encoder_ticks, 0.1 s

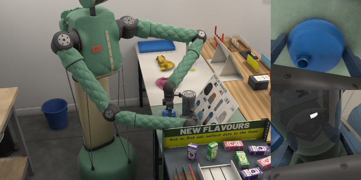R joints 41 -10 -54 54 -84 92 -93, 625 375 831, -74 58 -35, 62 78 0, 79. L joints 64 65 -103 127 -123 69 129, 504 306 815, 0 0 -100, 87 -50 0, 104. Torso joints 795. Base. Camera 1849 -757 2074, -73 43 -53, 53 85 -4
2512,1929,1433,2666,1094,3092,990,79,2781,2789,878,3492,653,2836,3518,104,795,0,0,2048

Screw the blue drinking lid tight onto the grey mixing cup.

2512,1929,1433,2666,1094,3092,990,73,2781,2789,878,3492,654,2836,3518,89,795,0,0,2048
